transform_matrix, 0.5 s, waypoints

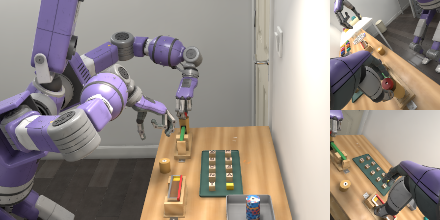R 439 -68 203, 0 0 -100, 95 32 0, 60, tips 15 9 125, 24 84 125, 6 84 125, -10 40 66. L 505 287 109, 0 1 -100, 25 97 1, 34, tips 15 -22 125, 23 -71 125, 7 -71 125, -10 -40 66. Base. Camera 614 -1276 796, -11 91 -39, 99 8 -8
right matrix: -0.320 0.948 0.002 0.439 0.948 0.320 0.002 -0.068 0.002 0.003 -1.000 0.203; gripper: 0.060; thumb: 0.015 0.009 0.125; index: 0.024 0.084 0.125; middle: 0.006 0.084 0.125; ring: -0.010 0.040 0.066
left matrix: -0.968 0.252 -0.005 0.505 0.252 0.968 0.007 0.287 0.006 0.006 -1.000 0.109; gripper: 0.034; thumb: 0.015 -0.022 0.125; index: 0.023 -0.071 0.125; middle: 0.007 -0.071 0.125; ring: -0.010 -0.040 0.066
base: 0.000 0.000 0.000

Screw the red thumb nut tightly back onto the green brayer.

right matrix: -0.319 0.948 0.002 0.439 0.948 0.319 0.002 -0.069 0.001 0.003 -1.000 0.203
left matrix: -0.727 -0.686 -0.002 0.505 -0.686 0.727 0.005 0.287 -0.002 0.005 -1.000 0.109; index: 0.023 -0.071 0.126
